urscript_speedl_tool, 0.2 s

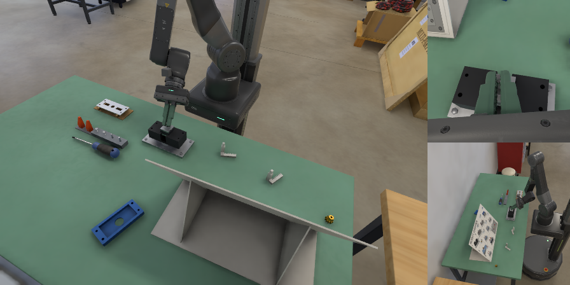R -123 517 588, -13 63 -76, -99 0 17, 4. Base. Camera 612, 5 71 70, 100 -7 0

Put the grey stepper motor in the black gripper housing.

speedl(in_tool([-0.019, 0.001, 0.012, 0.00, 0.00, 0.00]), a=5)
rq_move(255)
set_base([0.000, 0.000, 0.00])
